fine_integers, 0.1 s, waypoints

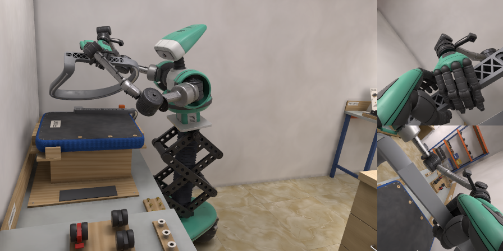R 478 -4 544, 28 21 -94, -21 97 15, 0, tips 16 33 121, 22 49 125, 5 40 122, -13 47 122, -27 52 110. L 533 -12 588, 7 -75 -66, 0 66 -75, 54, tips 15 -12 124, 21 -81 125, 4 -82 125, -12 -82 122, -27 -84 109. Base. Camera 612 1533 739, -37 -88 -30, -93 35 10
47760,-382,54401,-2717,28078,2609,0,1619,3314,12105,2157,4854,12473,451,4031,12151,-1270,4725,12183,-2720,5155,11024,53287,-1243,58784,-416,28065,-12721,5423,1513,-1236,12401,2104,-8139,12527,417,-8178,12502,-1247,-8198,12180,-2700,-8392,10876,0,0,0

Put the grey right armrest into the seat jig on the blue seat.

47696,-443,54608,-2739,28014,2530,91,1519,4915,11705,1770,2623,11308,463,3976,12118,-1270,4720,12183,-2560,4532,10783,53249,-1239,58830,-430,28050,-12733,4613,1513,-1735,12401,2104,-7639,12527,417,-7678,12503,-1247,-7698,12180,-2799,-7792,10876,-24,-23,0
